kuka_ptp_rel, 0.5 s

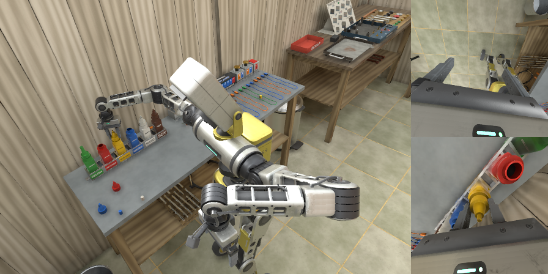R joints 45 87 -43 72 87 -92 -81, 355 -615 162, 0 0 -100, 91 -42 0, 39. L joints 3 122 22 119 130 -94 35, 303 317 361, 0 0 -100, 0 -100 0, 110. Torso joints 480. Base. Camera 492 656 1095, -36 -66 -65, -83 54 -9

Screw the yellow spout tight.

R: PTP_REL {A1 -1.29, A2 0.09, A3 1.20, A4 0.17, A5 -0.01, A6 0.10, A7 53.41}
R: GRIP(30.7)
